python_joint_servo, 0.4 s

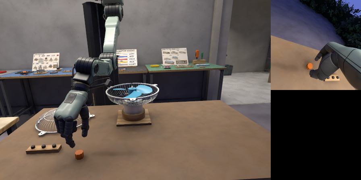R joints 47 36 64 -11 -65 19, 568 -549 75, 1 2 -100, 43 -91 -1, 26, tips 19 25 149, 20 87 150, 8 52 89, -14 49 80. Torso joints 726. Base. Camera 1068 -724 390, -71 64 -29, 68 73 -4
arm.servo_j([0.823, 0.629, 1.117, -0.189, -1.137, 0.338])
arm.gripper.move(0.026)
arm.move_thumb(0.019, 0.025, 0.149)
arm.move_index(0.020, 0.087, 0.150)
arm.move_middle(0.008, 0.052, 0.089)
arm.move_ring(-0.014, 0.049, 0.080)
torso.move(0.726)
base.move(0.000, 0.000, 0.000)

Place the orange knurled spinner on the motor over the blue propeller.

arm.servo_j([0.825, 0.653, 1.041, -0.198, -1.072, 0.322])
arm.move_thumb(0.019, 0.024, 0.149)
arm.move_index(0.019, 0.087, 0.150)
arm.move_middle(0.007, 0.052, 0.089)
arm.move_ring(-0.014, 0.048, 0.080)
